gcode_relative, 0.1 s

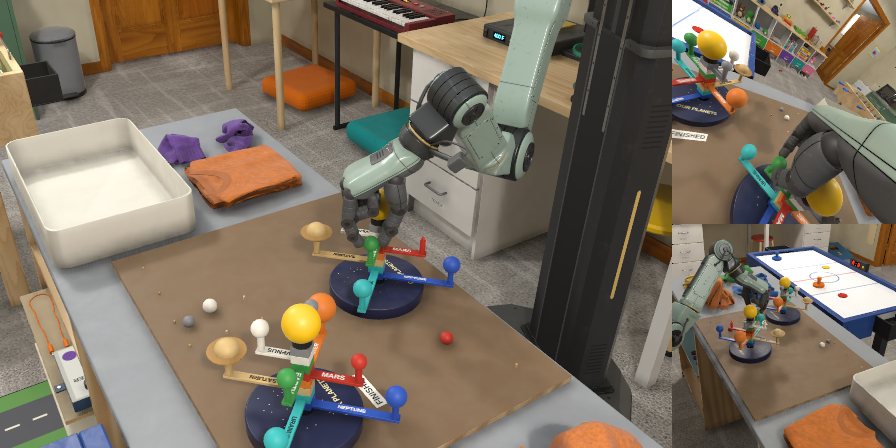R 491 349 927, 0 0 -100, 99 -12 0, 9, tips 19 36 148, 21 75 150, 8 54 76, -13 52 67. Base. Camera 691 1274 1543, -13 -84 -53, -99 16 0

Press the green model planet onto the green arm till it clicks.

G91 G1 X0.0 Y0.0 Z0.0 A0.0 B0.0 C0.0 S9.3
